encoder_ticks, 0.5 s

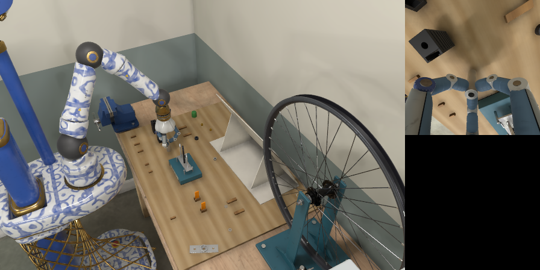R joints -41 29 -38 121 27 39 44, 441 56 60, 0 -1 -100, 50 -87 1, 13, tips 0 -15 132, 12 7 132, -13 7 132. Torso joints 581. Base. Camera 127 -1099 1140, 29 69 -66, 90 -42 -4
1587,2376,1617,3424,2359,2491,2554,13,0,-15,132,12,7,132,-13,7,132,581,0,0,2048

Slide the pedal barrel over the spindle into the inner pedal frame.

1539,2309,1564,3403,2287,2567,2614,0,0,-8,127,2,1,125,-3,1,124,581,0,0,2048
